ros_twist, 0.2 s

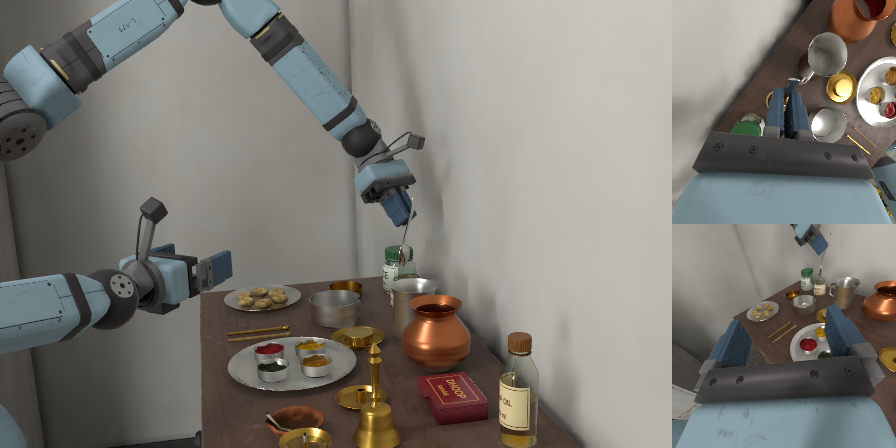R 451 307 196, -11 99 0, 99 11 0, 92. L 541 743 178, 61 -16 -78, -26 -97 0, 6. Camera 1239 -443 507, -57 79 -24, 82 57 -4

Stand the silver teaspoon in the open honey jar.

right_twist: {linear: {x: 0.000, y: 0.000, z: 0.000}, angular: {x: 0.00, y: 0.00, z: 0.00}}
right_gripper: {position: 0.092}
left_twist: {linear: {x: -0.004, y: 0.005, z: -0.108}, angular: {x: 0.00, y: 0.00, z: 0.00}}
left_gripper: {position: 0.000}
